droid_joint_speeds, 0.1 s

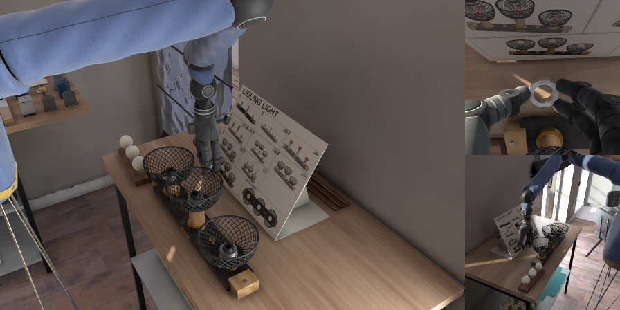R joints 102 18 -127 107 -56 4 -88, 686 -46 76, -3 -1 -100, -12 -99 1, 32, tips 0 -28 176, 15 27 178, -15 26 178. Torso joints 830. Base. Camera 178 -1085 877, 42 72 -55, 86 -51 -2

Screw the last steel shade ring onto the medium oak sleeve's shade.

[0.43, 0.04, -0.04, 0.26, 0.05, 0.16, -1.50, 0.89, 0.000, 0.000, 0.000, 0.000, 0.000, 0.000, 0.000, 0.000, 0.000, -0.001, 0.000, 0.000, 0.00]
